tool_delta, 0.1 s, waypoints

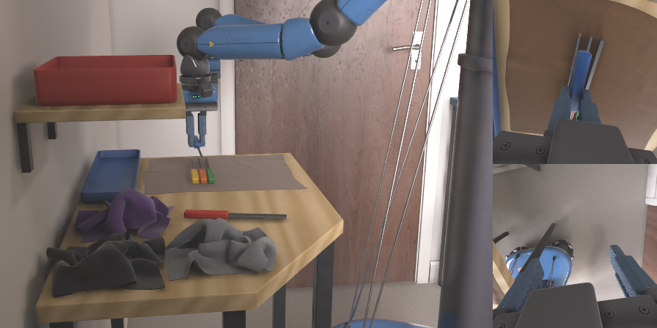R -102 296 1743, 0 100 0, -13 0 99, 94. L -117 329 1402, 0 100 0, 99 0 17, 15. Base. Camera 402, 0 27 96, 100 0 0

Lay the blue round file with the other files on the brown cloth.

R500500500 L510499530500500501495 B500501500
